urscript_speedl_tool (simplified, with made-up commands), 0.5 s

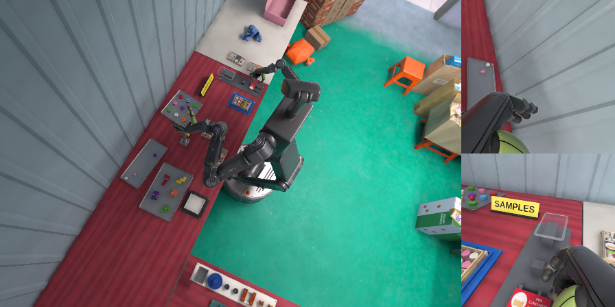R 419 1705 1164, -27 83 -50, -91 -4 42, 24, tips 17 20 106, 16 74 108, 6 44 74, -10 40 66, -22 39 59. L -68 1337 668, -59 18 79, 68 -42 60, 96, tips 15 12 123, 21 -106 124, 4 -106 125, -13 -107 122, -28 -104 102. Base. Camera 1761, 13 93 33, 99 -14 0

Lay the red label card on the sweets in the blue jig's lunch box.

right: speedl(in_tool([-0.040, -0.003, 0.059, 0.01, 0.02, 0.01]), a=5)
right: rq_move(184)
right: set_thumb([0.000, -0.004, -0.001])
right: set_index([0.000, 0.004, 0.000])
right: set_middle([0.000, 0.000, 0.000])
right: set_ring([0.000, 0.000, 0.000])
right: set_little([0.000, 0.000, 0.000])
left: speedl(in_tool([0.000, 0.000, 0.000, 0.00, 0.00, 0.00]), a=5)
left: rq_move(0)
left: set_thumb([0.000, 0.000, 0.000])
left: set_index([0.000, 0.000, 0.000])
left: set_middle([0.000, 0.000, 0.000])
left: set_ring([0.000, 0.000, 0.000])
left: set_little([0.000, 0.000, 0.000])
set_base([0.000, 0.000, 0.000])
